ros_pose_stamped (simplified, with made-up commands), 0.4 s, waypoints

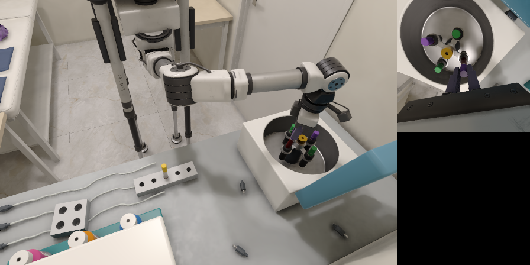R 706 335 230, 0 -1 -100, 72 -70 0, 17. Base. Camera 1017 -130 775, -59 24 -77, 35 94 3
pose: {position: {x: 0.7061, y: 0.3346, z: 0.2302}, orientation: {x: 0.921, y: 0.389, z: -0.002, w: 0.003}}
gripper: {position: 0.0165}
base: {forward: 0.0000, left: 0.0000, turn_left: 0.000}

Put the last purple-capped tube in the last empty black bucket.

pose: {position: {x: 0.7066, y: 0.3346, z: 0.1882}, orientation: {x: 0.921, y: 0.390, z: 0.003, w: 0.001}}
gripper: {position: 0.0285}
base: {forward: 0.0000, left: 0.0003, turn_left: 0.000}
